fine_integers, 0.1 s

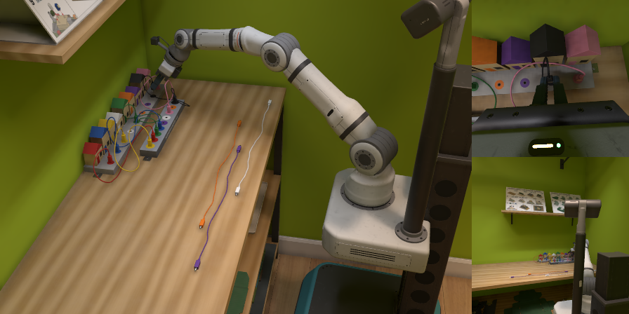R 845 -237 67, 58 4 -82, 8 -100 0, 10. Base. Camera 44 1519 1080, 23 -79 -57, -96 -27 -1
84495,-23685,6737,-29732,-1168,-9452,990,0,0,0

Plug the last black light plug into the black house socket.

84546,-23595,6391,-29721,-1151,-9454,0,3,0,-1
